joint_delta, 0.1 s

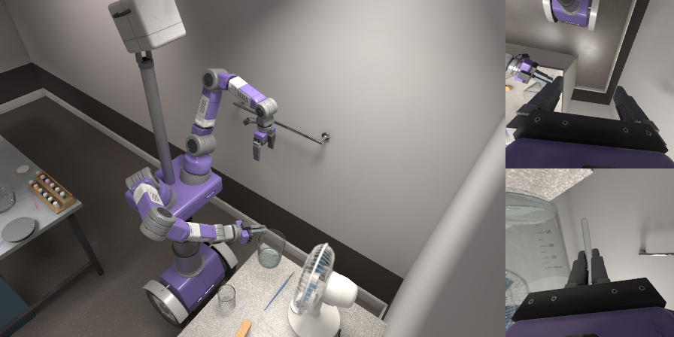R joints 23 60 29 119 -51 -32 -29, 490 70 140, 48 82 -31, -87 50 -4, 12. L joints -3 -3 2 103 -20 82 8, 348 251 400, 0 0 -100, 0 100 0, 94. Torso joints 360. Camera 1015 -709 1378, -44 59 -68, 79 62 2

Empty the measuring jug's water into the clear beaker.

R501499501499493501499488
